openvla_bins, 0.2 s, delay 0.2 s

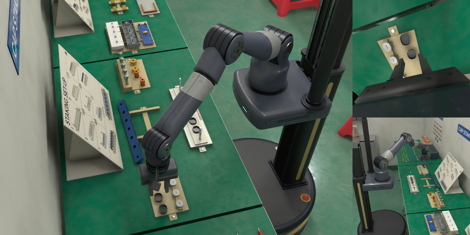R -55 229 1285, -1 71 71, -96 18 -19, 39. Base. Camera 1925, 0 -71 -71

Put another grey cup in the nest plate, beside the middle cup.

128 135 135 128 128 128 91 128 128 128
